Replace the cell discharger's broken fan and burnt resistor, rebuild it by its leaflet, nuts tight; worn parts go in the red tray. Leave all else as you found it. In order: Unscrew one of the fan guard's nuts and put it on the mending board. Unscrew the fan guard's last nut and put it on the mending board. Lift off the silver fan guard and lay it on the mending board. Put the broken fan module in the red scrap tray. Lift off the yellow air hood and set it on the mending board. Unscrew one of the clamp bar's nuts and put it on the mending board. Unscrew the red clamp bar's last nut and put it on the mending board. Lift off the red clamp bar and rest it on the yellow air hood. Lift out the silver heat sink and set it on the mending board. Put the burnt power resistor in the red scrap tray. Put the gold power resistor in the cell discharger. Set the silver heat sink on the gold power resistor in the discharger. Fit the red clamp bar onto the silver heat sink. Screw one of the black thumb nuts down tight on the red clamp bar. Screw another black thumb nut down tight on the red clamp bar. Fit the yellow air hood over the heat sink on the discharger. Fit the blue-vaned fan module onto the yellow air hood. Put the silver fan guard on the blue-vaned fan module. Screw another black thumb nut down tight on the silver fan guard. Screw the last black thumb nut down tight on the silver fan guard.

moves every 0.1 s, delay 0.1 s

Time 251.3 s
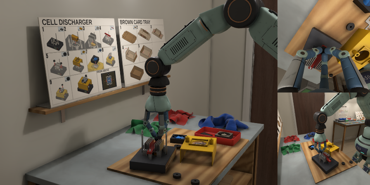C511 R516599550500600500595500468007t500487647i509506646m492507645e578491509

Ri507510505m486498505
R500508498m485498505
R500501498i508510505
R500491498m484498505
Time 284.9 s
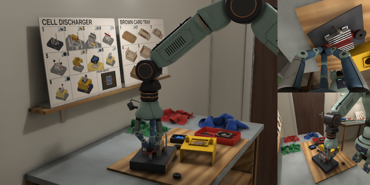C511 R507598524500600500599500517010t500487647i509508646m489508646e575488498

R500498500500510500500i504502502
R500497500500478500500i504502502m495500502
R500498500500454500500i501498500m499499500
R500499500500443500500i499497499m502498499
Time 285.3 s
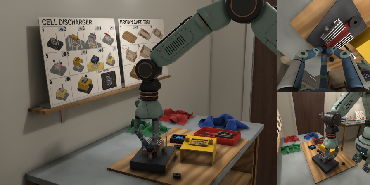C511 R507598524500600500600500501015t500487647i513510648m486508648e576488498

R500500500500440500500i498497499
R500500500500440500500i498498499
R500500500499441500500
R500500500499440500500m501500499
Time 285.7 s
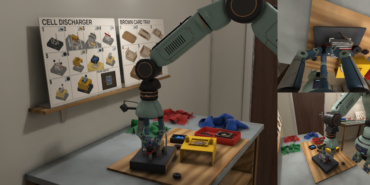C511 R507597524500600500555500584011t500487647i512507647m488507647e575488498

R500501500499441501500
R500501500499440501500
R500500500500439500500
R500500500500441500500
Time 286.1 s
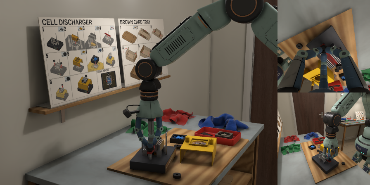C511 R507597524500600500479500598010t500487647i512507647m489506646e575488498

R500500500500440500500
R500500500500441500500
R500500500499439500500
R500500500499441500500
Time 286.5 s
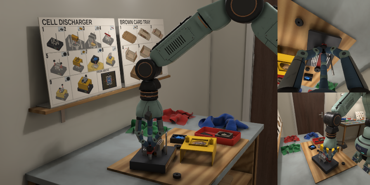C511 R507597524500600500406500535010t500487647i512507647m489506646e575488498

R500500500499441501500
R500500500500440501500
R501500500500440500500
R500500500500441500500
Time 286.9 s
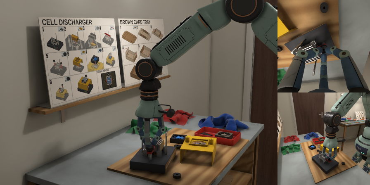C511 R507597524500600500409500458010t500487647i512507647m489506646e576487498

R500501500500441500500
R500501500500440500500
R500500500500440500500
R500500500499439501500
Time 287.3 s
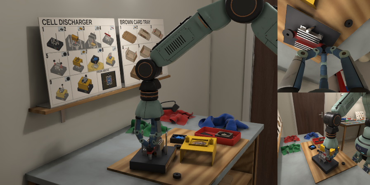C511 R508597524500600500475500403010t500487647i512507647m489506646e575488498

R500500500499440501500
R500500500500440500500
R500500500500444500500
R500505500500465500500
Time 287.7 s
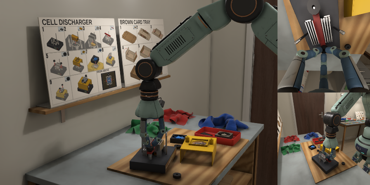C511 R507597524500600500560500420010t500487647i512507647m489506646e575488498

R500509500500487501500
R500507500
R500507500
Rm500501501
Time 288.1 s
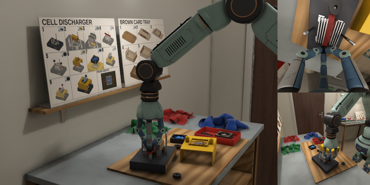C511 R508598524499600500582500443010t500487647i511507646m489506646e575488498

hold
R499507500500505499500
R499506500500525499500
R500506500500548500500i500500502m500501502
R500506500500559500500m499500502
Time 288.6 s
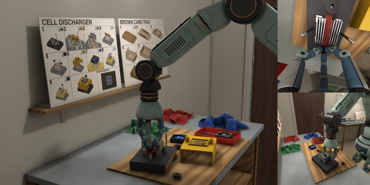C511 R507598524500600500566500425010t500487647i511506646m490507646e575488498

R500507500500561499500i500501502
R499507500500561499500
R499507500500562499500m498501501
R500507500501562499500i500503501
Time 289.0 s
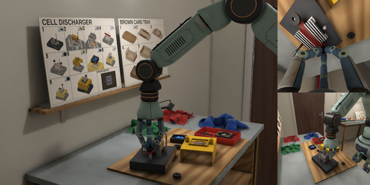C511 R508598524500600500495500400009t500487647i511505647m490506646e575488498

R500507501501562499500m497501501
R500507501500561500500m497501502
R500507501500561500500i500504502
R500507501500561499500
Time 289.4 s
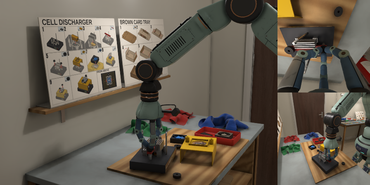C511 R508598524500600500418499443009t500487647i511505646m490506646e575488498

R500507500500561499500i500505502m496502502
R500507500500561499500
R500507501500560499500i501506502
R500507501500561499500
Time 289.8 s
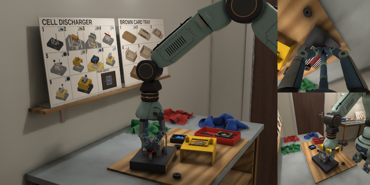C511 R507598524499600500408499539009t500487647i511505646m489506646e575488498

R500507501500561499500i501507502m496503502
R500507501500561499500
R500507500500562499500i502507502
R500507500500560499500i502508502
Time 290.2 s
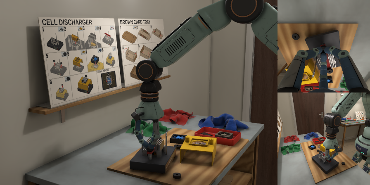C511 R507598524499600500462499593009t500487647i510505646m489506646e575488498

R500507501499561499500
R501507501499561499500m497503503
R501507500500561499500i504507503
R501507500500562499500
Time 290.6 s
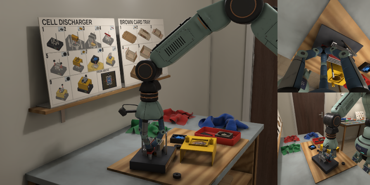C511 R507598524500600500547500588009t500487647i510506646m489507646e575488498

R500507500500562500500m496502503
R500507500500562500500
R501506500500558499500i504505503
R501502500500536499500
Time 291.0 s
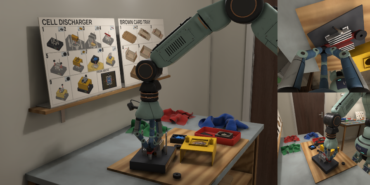C511 R507598524499600500600501506010t500487647i510508646m490508647e575488498

R501498500500509499500m495501503
R501497500500479500500i504504502
R500498500500454500500i500498499m497500501
R500500500500443500500i498496498m502499498
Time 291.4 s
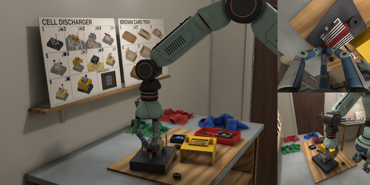C511 R508597524500600500599500510016t500487647i514512649m485508649e575488498

R499501500500441501500i498495498m503498498
R500500500499440501500i498497499m503499498
R500500500499441500500
R500500500500440500500
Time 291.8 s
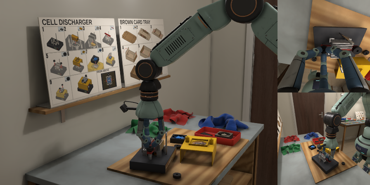C511 R507597524500600500555500584011t500487647i512507647m488507647e575488498

R500500500500440500500
R500500500500441500500
R500500500499441501500
R500500500499441500500
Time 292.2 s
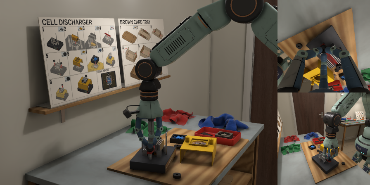C511 R507598524500600500470500595010t500487647i511507647m489507647e575488498

R500500500500439500500
R500501500500439500500
R500500500499439500500
R500500500499439500500
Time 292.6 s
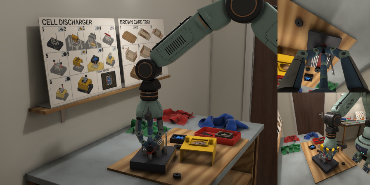C511 R507598524500600500406500535010t500487647i511507647m489507647e575488498

R500500500500441501500
R500500500500441501500
R500500500500441500500
R500501500500439500500
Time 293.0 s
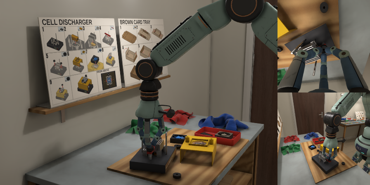C511 R507597524500600500409500459010t500487647i511507647m489507647e576487498

R500500500500439500500
R500500500500440500500
R500500500500439500500
R500500500499440500500
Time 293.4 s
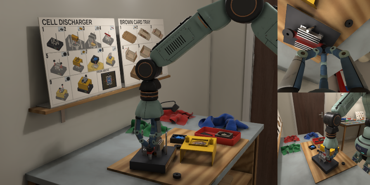C511 R507598524500600500486500401010t500487647i511507647m489507647e575488498

R500500500499440500500
R500500500500440501500
R500501500500443501500
R500505500500465500500
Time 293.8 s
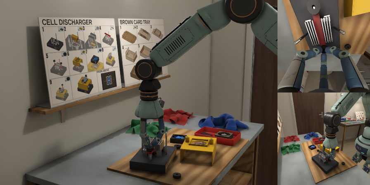C511 R507598524500600500568500427010t500487647i511507647m489507647e575488498

R500509500500487500500
R500507500
hold
hold
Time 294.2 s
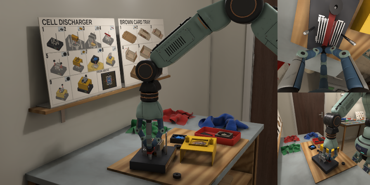C511 R508598524500600500582500443010t500487647i511506646m489506646e575488498

R500507500500526500500
R500507500500550500500i501500501
R500507500500559499500
R500507500500561499500i501502501
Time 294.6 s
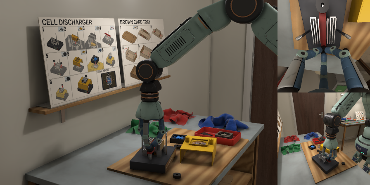C511 R508599524500600500548500412009t500487647i511505646m489506646e575488498

R500507500500561499500
R500507500500561499500i500503502m499500502
R500507500500561499500
R500507500500561499500i500504502m498501502
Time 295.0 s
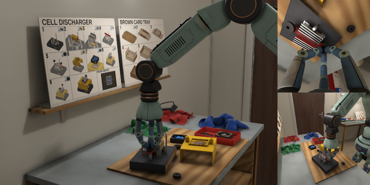C511 R508599524500600500472500404009t500487647i512505646m490506646e575488498

R500508500500562499500
R500508501500562499500i500505502
R500508500500562499500
R500508500500561499500i500506502m497502502
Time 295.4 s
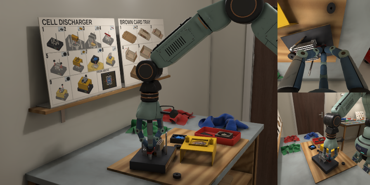C511 R507599524499600500404499473008t500487647i511504646m490505646e575488498

R500508500500561499500m497503502
R500508500500561499500i501507502
R500508500500562499500i501508502
R500508500500561499500
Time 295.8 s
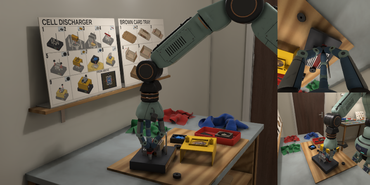C511 R507599524499600500413499549009t500487647i511504646m489506646e575488498

R500508500499560499500i501508503m497503503
R500508500499561499500i502508503
R500508500500561499500i503507503
R501509500500562499500m494499503
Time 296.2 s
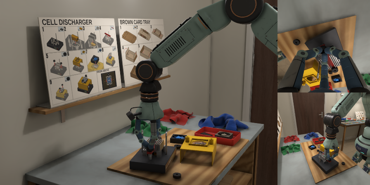C511 R507599524500600500494500600008t500487647i509506646m492509646e575488498

R501509499499561499500i504507503m494499503
R501509499499562499500i505507503
R501509499500562499500i505508503
R501509499500562499500m491497504
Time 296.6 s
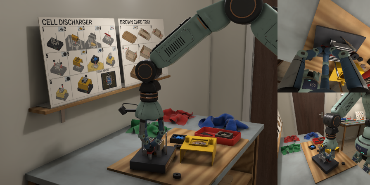C511 R507599525500600500574500567009t500487647i509506646m494511646e575488498

R501509498500561500500i506508504m489497504
R502509498500558500500i506508504m488496505
R502509498499537499500i506509504m487496504
R501509498499513499500m486496504
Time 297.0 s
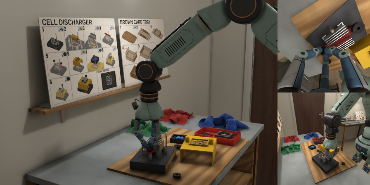C511 R507599525499600501600501490008t500487647i511504646m494509645e575488498

Rm485496505
Ri505512505m484495505
R501508498i505513505m484495505
R500500498i505514505m483495505
R500491498i506513505m482495505
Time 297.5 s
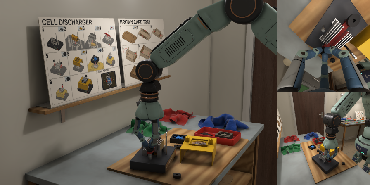C511 R508599525500600500599500486008t500487647i510506646m491506646e575488498

R502476499i503504501m487499503
R506465502500499500500t500496500i502496498m498505499
R517468508500489500500t500484500i511499497m496512497
R528477514499478500500t500472500i521507498m488517497
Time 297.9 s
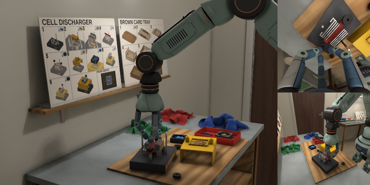C511 R508590525500600500599500486023t500486647i515514649m476503650e579484496

R538487519499470500500t500465500i529514499m477520498
R545496523500465500500t500463499i533518499m470520499
R549500524500463500500t500462499i534519499m467520499
R548502523500463500500t500467498i531518497m469518497
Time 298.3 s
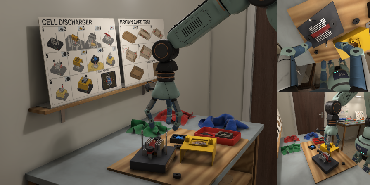C511 R527583534499600500594501534096t500442647i548528648m452528648e593474497

R547508523500461499500t500480498
R544516522500460499500t500490498
R537526518500461500500
R527531513500466500500
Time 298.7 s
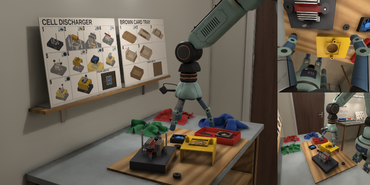C511 R546588543499600499560501580142t500416645i573542645m427542645e599472501

R518527508501475499500
R510518505501484500500t500501500
R505510502500492500500
hold
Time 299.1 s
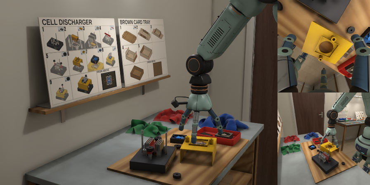C511 R553598547500600500530500595142t500415645i573543645m427542645e598474504

hold
hold
R499508500
R499516500
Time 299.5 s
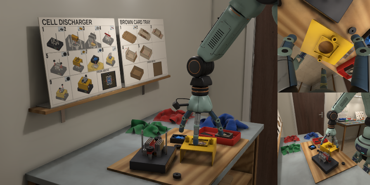C511 R553600547500600500530500595142t500415645i573543645m427542645e597475505

R499518499
R500515499t500506502i496497502m503498502
R500509500
Rt500505501m503498501
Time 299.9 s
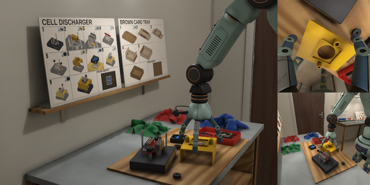C511 R553606546500600499530501595142t500418646i572542646m428542646e594477507

R500501500t500504500i495497500m504498500
Rt500504500m505497500
R500501500i496498500m505497500
R500501500t500503500i496498500m505497500
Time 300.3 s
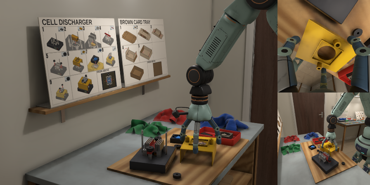C511 R553607546500600500530500595136t500424647i566538647m433538646e594478507

R500502500i496498500m505498500
Rt500502500i496498500m502499500
Rt500499500i499500500m502499501
Rt500506502i491495503m511494503
Rt500513502i481489503m520488503
